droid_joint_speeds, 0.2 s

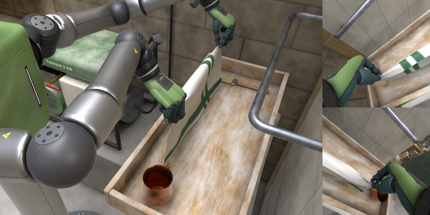R joints 102 -1 -90 95 66 -100 105, 483 120 1116, 0 0 -100, 98 -22 0, 0, tips 15 40 125, 25 51 126, 5 53 125, -10 43 56, -22 42 51. L joints 62 71 -36 75 83 -76 -15, 576 550 1123, 1 0 -100, -98 22 -1, 0, tips 14 -40 126, 23 -50 126, 8 -52 126, -10 -42 56, -22 -42 51. Camera 591 -405 1627, -19 72 -67, 97 26 1

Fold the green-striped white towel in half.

[0.36, 0.01, 0.05, -0.05, 0.34, 0.00, -0.06, 1.00, 0.000, 0.000, 0.000, 0.000, 0.000, 0.000, 0.000, 0.000, 0.000, 0.000, 0.000, 0.000, 0.000, 0.000, 0.000, 0.27, -0.04, 0.03, -0.03, -0.06, -0.29, 0.03, 1.00, 0.000, 0.000, 0.000, 0.000, 0.000, 0.000, 0.000, 0.000, 0.000, 0.000, 0.000, 0.000, 0.000, 0.000, 0.000]
